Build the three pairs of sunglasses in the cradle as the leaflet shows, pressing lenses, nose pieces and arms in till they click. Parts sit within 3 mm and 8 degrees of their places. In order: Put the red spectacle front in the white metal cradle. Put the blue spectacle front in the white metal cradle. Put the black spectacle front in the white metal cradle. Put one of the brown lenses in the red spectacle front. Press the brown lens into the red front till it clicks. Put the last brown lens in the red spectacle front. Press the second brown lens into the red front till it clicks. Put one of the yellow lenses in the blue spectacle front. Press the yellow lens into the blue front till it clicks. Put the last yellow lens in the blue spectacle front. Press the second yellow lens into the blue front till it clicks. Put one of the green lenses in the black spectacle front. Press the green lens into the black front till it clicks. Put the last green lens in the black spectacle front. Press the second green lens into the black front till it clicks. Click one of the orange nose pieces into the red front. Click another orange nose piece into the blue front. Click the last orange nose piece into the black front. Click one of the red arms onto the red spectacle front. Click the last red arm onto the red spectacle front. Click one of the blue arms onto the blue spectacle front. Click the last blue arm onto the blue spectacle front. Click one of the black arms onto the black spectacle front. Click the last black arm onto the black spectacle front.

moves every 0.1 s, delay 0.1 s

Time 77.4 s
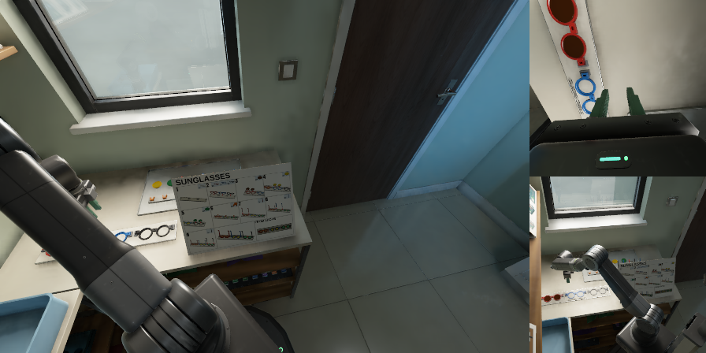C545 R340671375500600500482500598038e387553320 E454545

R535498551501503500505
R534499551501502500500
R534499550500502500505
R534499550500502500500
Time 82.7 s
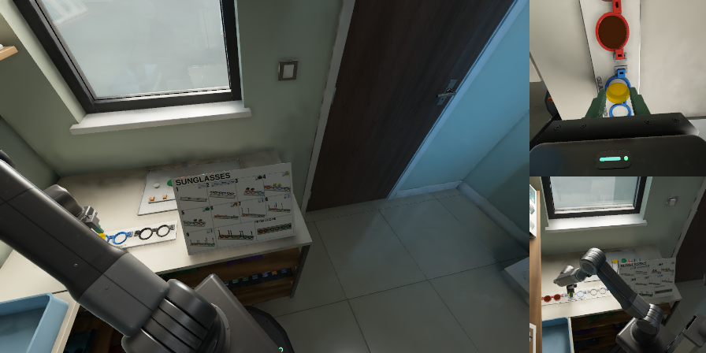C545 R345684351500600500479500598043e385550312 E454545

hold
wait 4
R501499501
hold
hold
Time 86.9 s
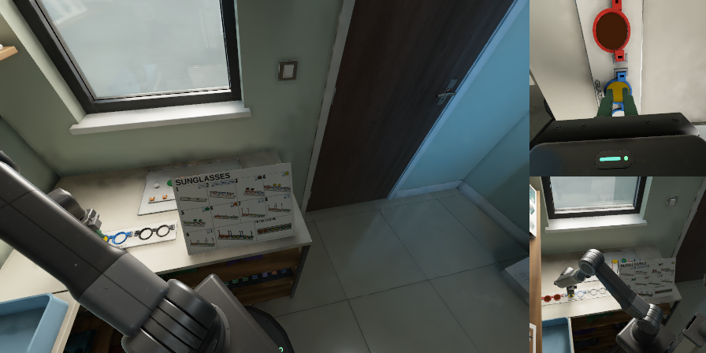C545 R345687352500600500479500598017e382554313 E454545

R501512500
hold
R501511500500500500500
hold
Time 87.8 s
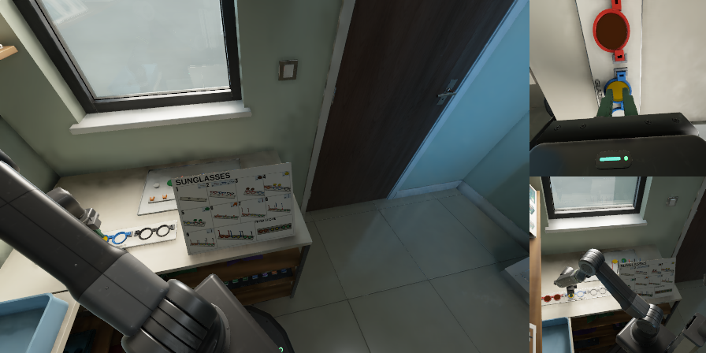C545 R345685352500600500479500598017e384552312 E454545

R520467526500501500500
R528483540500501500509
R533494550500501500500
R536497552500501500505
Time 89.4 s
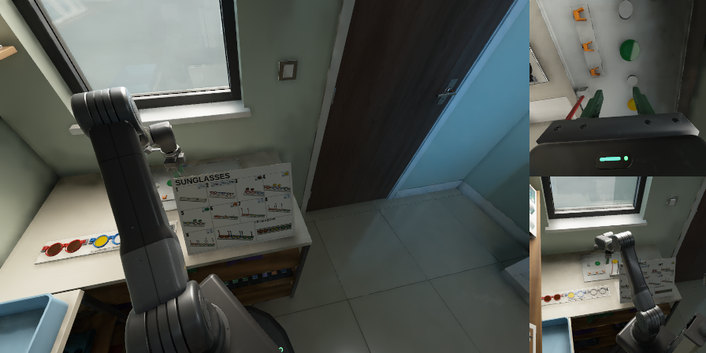C545 R410671424500600500488500599054e424555353 E454545

R531510523
R517513512
R507509504
hold
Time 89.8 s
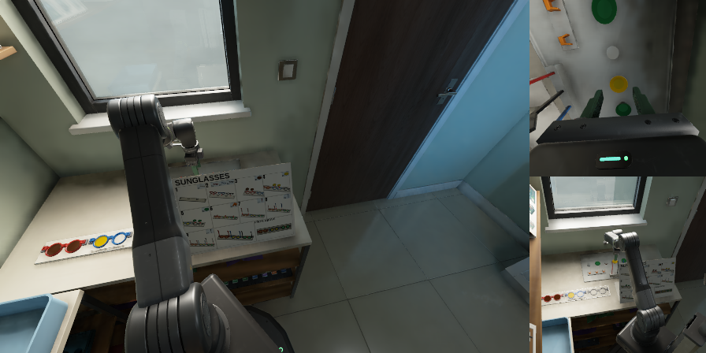C545 R424675435500600499489501599054e432562360 E454545

R500499499501500500500
hold
R500501499
R502512499
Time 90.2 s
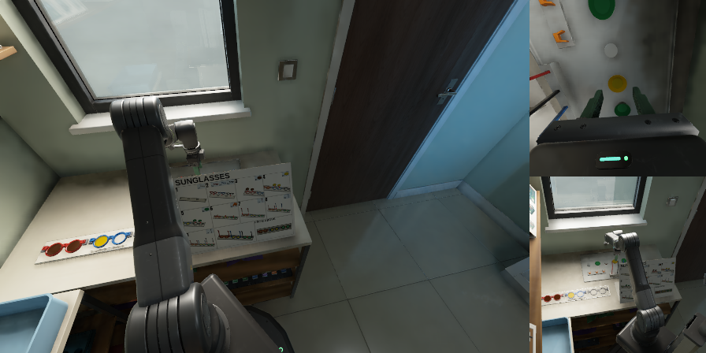C545 R425676435500600500489500599054e432563361 E454545

R503523500
R503525500
R501520499
R500511498
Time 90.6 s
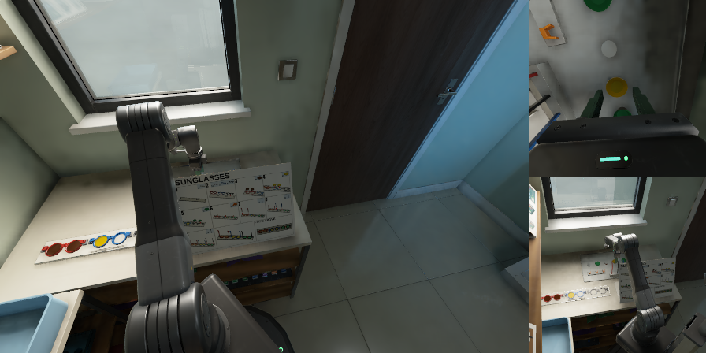C545 R425684436500600500489500599054e432568363 E454545

hold
R500499499
R500499499500500500486
hold
hold
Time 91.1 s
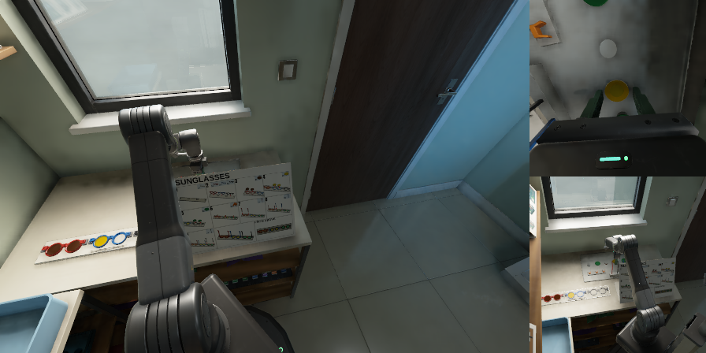C545 R425687436500600500489500599054e431570364 E454545

hold
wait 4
R500499498
hold
R500499498
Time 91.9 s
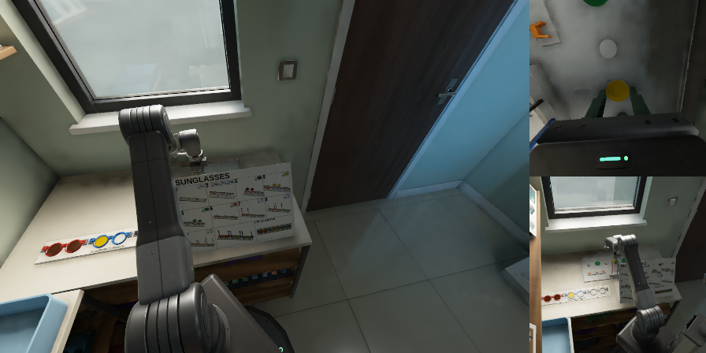C545 R425687435500600500489500599043e431569364 E454545

hold
hold
R500486499
R498472497
R492464492
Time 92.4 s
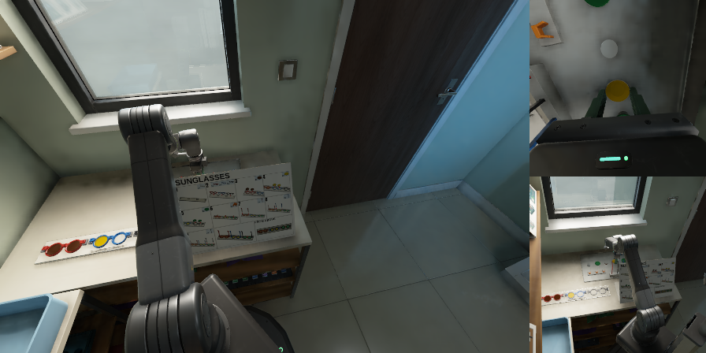C545 R425686435500600500489500599043e432568363 E454545

R484466484
R471478474500499500500
R460492464
R454500458500499500500
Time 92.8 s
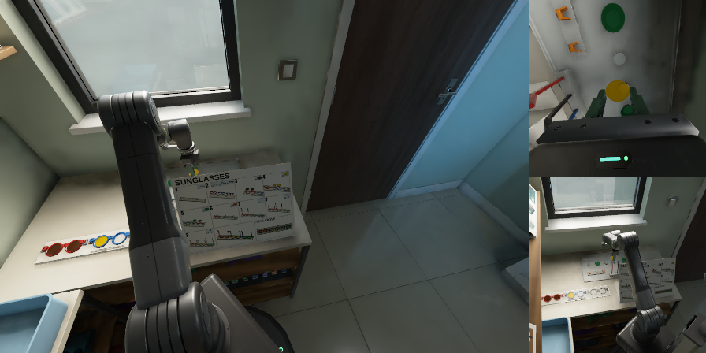C545 R418673429500600500489500599043e428557356 E454545

R453502456500498500500
R455504453500498500500
R457504451500498500500
R458503450500498500500
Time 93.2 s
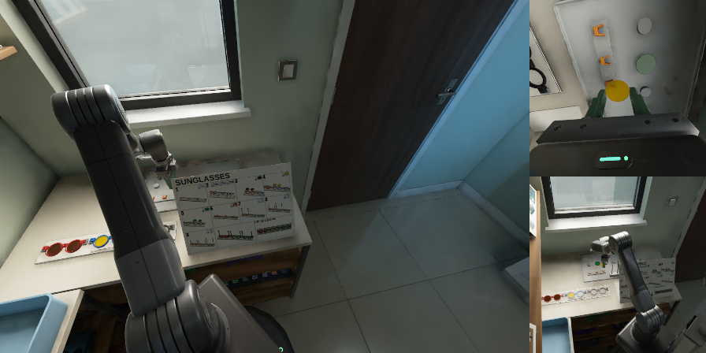C545 R398674410500600500486500599043e417551346 E454545

R460503449500498501500
R462504447499498501500
R465504446499498500500
R467504444500498500500
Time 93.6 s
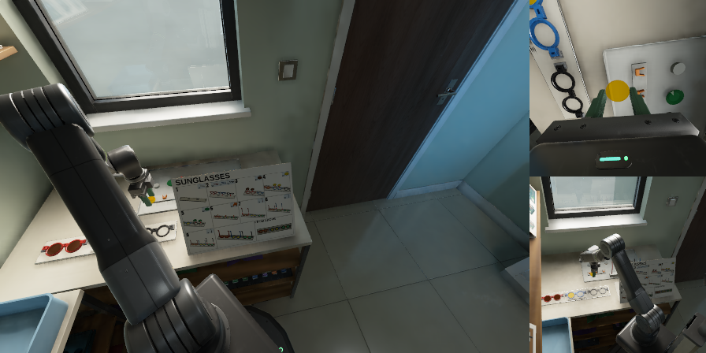C545 R381676389500600500483500599043e406546334 E454545

R468504444500498500500
R471506446
R475510451499499501500
R483514466
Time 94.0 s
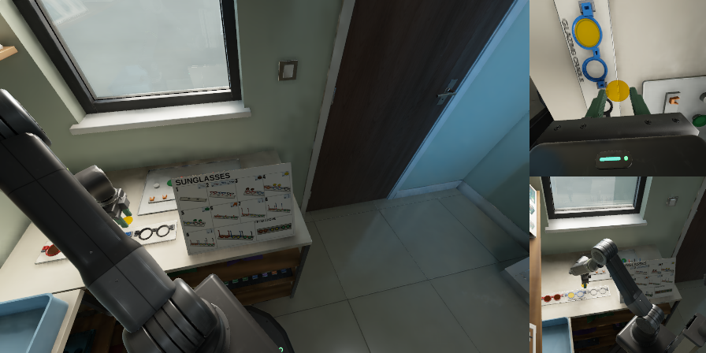C545 R366678365501600501481500598043e396544321 E454545

R491516481500499500500
R497511492
hold
hold
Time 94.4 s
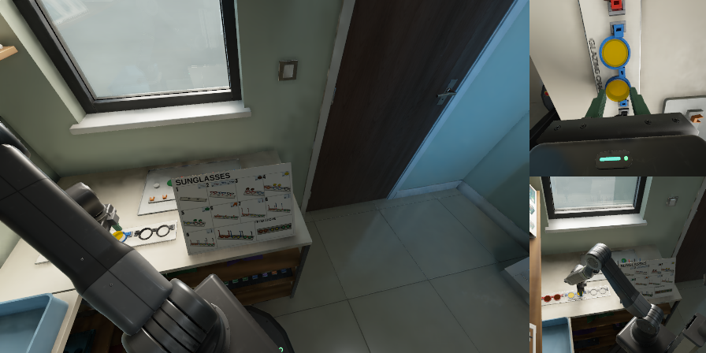C545 R361684355500600500479500598043e391546316 E454545

hold
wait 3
R501499501
hold
hold
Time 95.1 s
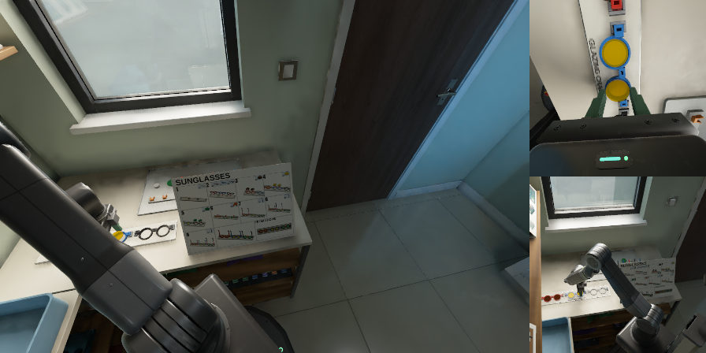C545 R361684355500600500480500598043e391546316 E454545

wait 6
R502503500
R503506500
R503507499
R501506499500500500510
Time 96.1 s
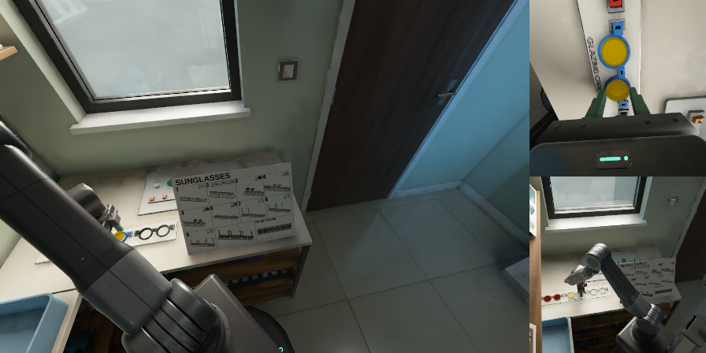C545 R362685355500600500480500598043e390547317 E454545

R500503500500500500505
hold
hold
hold
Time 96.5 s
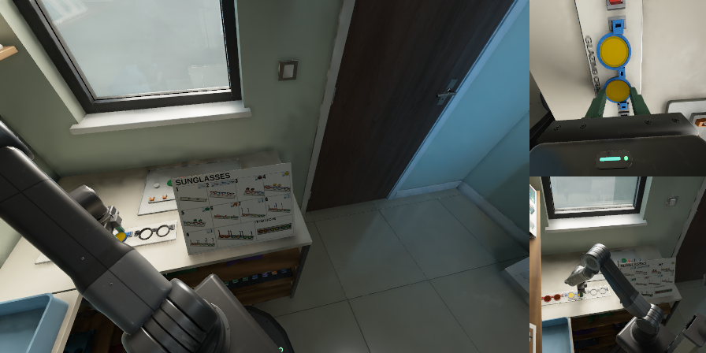C545 R362687355501600500480500598043e390548317 E454545

hold
hold
hold
R499497499
R498495499500500501469
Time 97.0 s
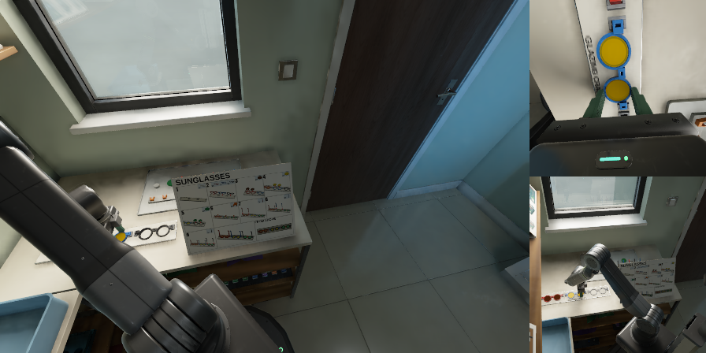C545 R362687355501600500480500598048e390548317 E454545

R499495499
hold
hold
R500501500
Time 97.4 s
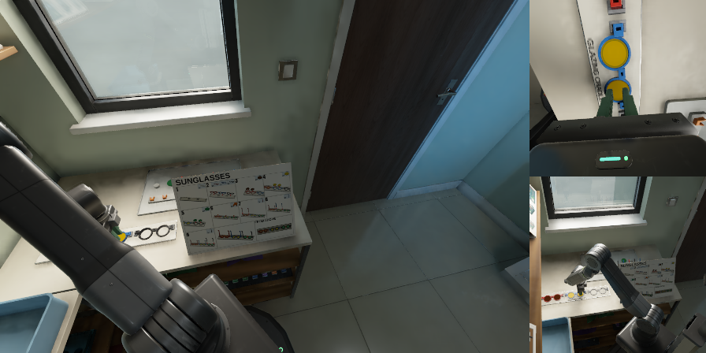C545 R361686355500600500480500598017e390547317 E454545

R500503500
R501505500
R501504499
hold
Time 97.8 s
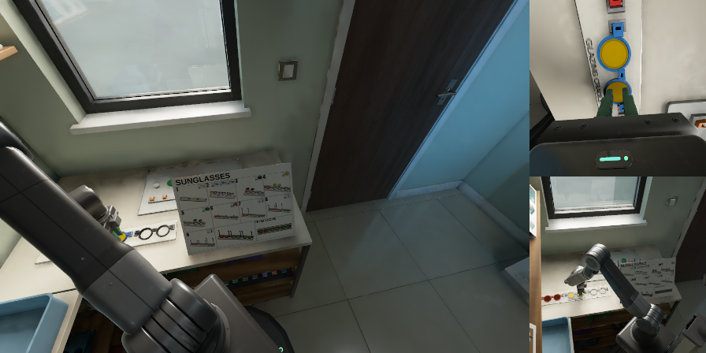C545 R361687355500600500480500598017e389549317 E454545

hold
R501504499
R501507499
R501510500
R501512500
hold
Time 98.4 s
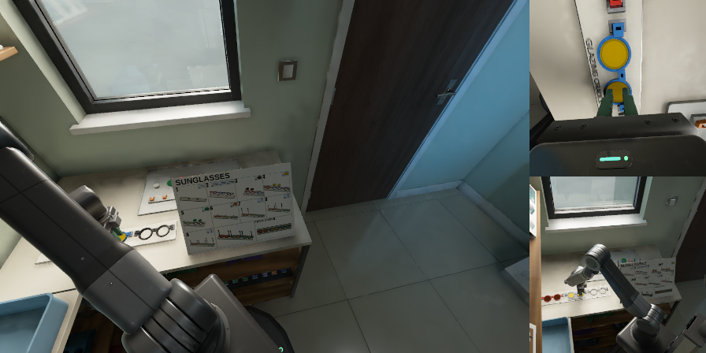C545 R361688355500600500480500598017e389549318 E454545

hold
R501500499
R501487500
R503469504500500500500
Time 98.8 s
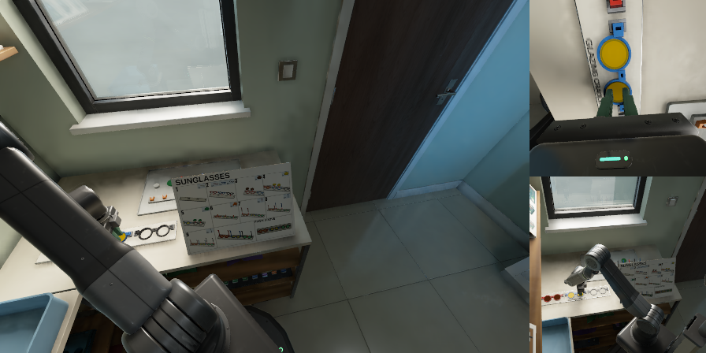C545 R361687355500600500480500598017e389549318 E454545

R506458510500500500506
R511466524500501500500
R515480538500501500512
R520491548500502500500
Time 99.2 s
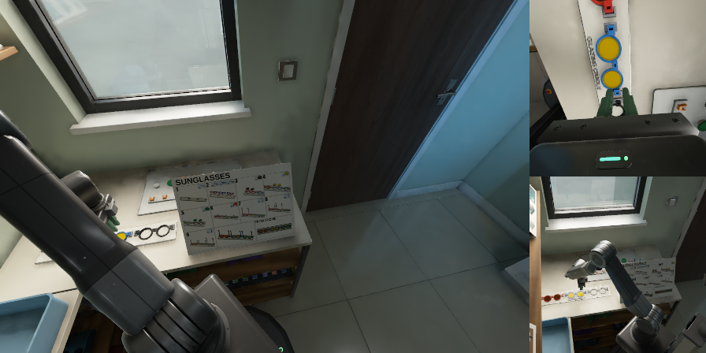C545 R363674361500600500480500598017e397540317 E454545

R522496553500502500518
R523499555500502500500
R523499555501503500506
R523498555501503500500
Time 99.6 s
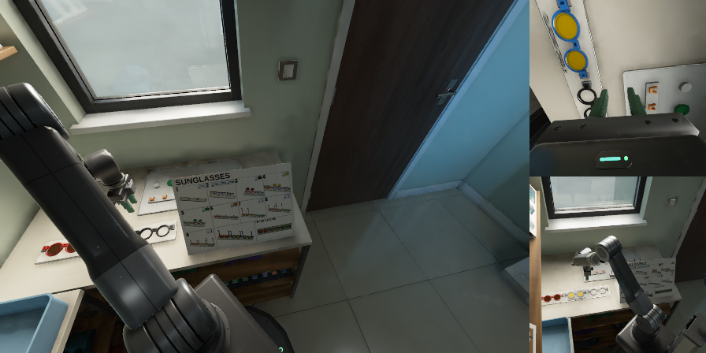C545 R372671383500600499483501599035e403544329 E454545

R523498555500502500507
R523499555500502500500
R522500555501502500506
R521502552501502500500
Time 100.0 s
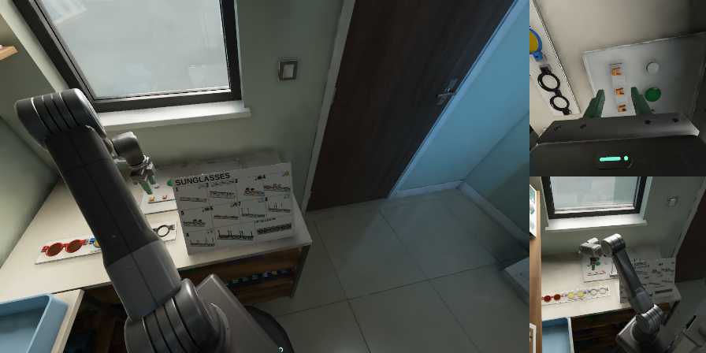C545 R382671407500600499487501599048e410552342 E454545

R519506545501502500500
R513510531
R507513517
R502508506
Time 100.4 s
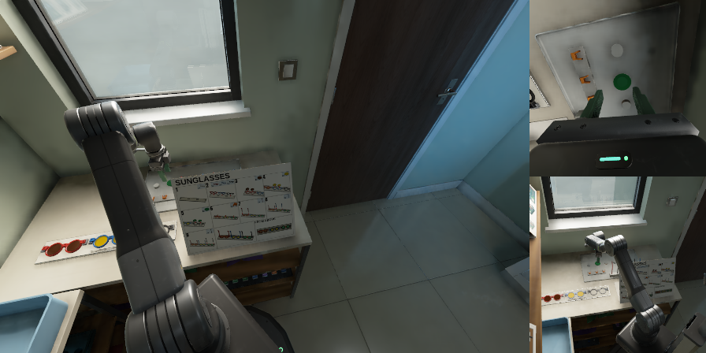C545 R390674426500600499489500599054e414563353 E454545

R500502500
hold
R500499499
R500502499
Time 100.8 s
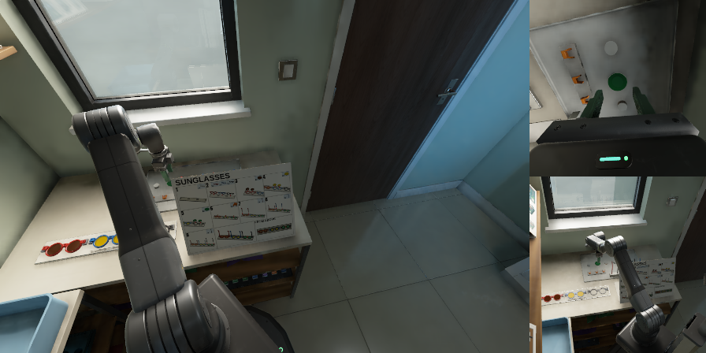C545 R391676428500600500489500599054e414566354 E454545

R499512499
R498523499
R498526499
R499521499
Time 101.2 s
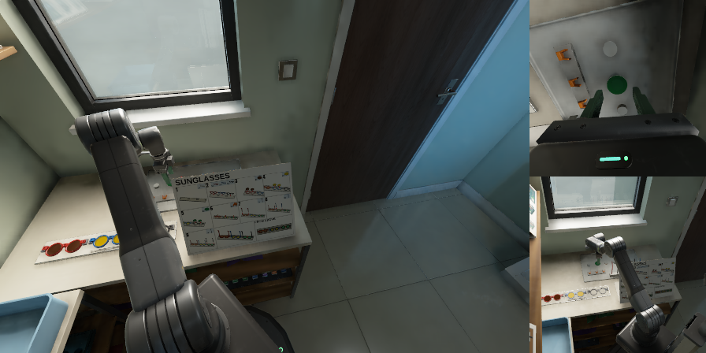C545 R390682428500600500489500599054e413569356 E454545

R500511499
hold
hold
R500499499500500500486
hold
